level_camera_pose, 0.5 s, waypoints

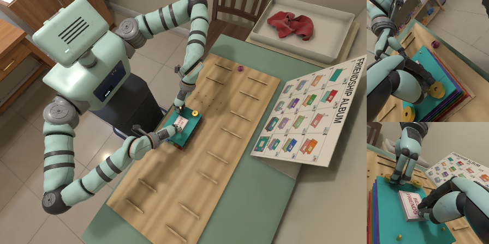R -119 685 238, 26 88 41, 89 -38 25, 0, tips 12 35 104, 19 42 105, 3 41 105. L -95 690 339, 0 100 -1, 53 1 85, 0, tips 4 -43 98, 18 -50 105, 4 -50 104. Base. Camera 1551, -12 93 36, 99 13 0
R470671310526588541589462525000t500500500i500500500m500500500 L476673335500600499553501585000t500500500i500500500m500500500 B500500500

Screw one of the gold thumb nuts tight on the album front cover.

R470672310525588541589463525000t500502499i499497499m500498500 L476673336500600500488500599044t510541507i500489500m500488501
